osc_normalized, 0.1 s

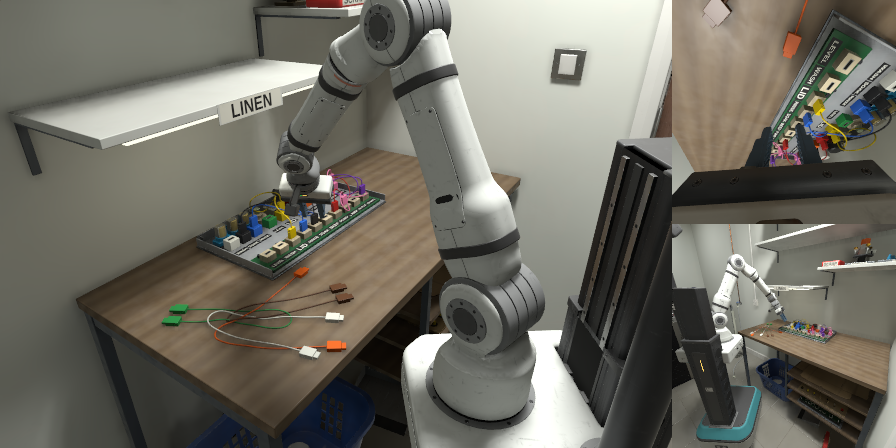R 333 -469 142, -8 -52 -85, 98 -19 2, 31. Base. Camera 268 553 651, 1 -88 -47, -100 1 -4

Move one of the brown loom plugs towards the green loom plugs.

[-0.007, 0.083, -0.028, 0.026, -0.053, -0.209, 0.44, 0.000, 0.000, 0.000]
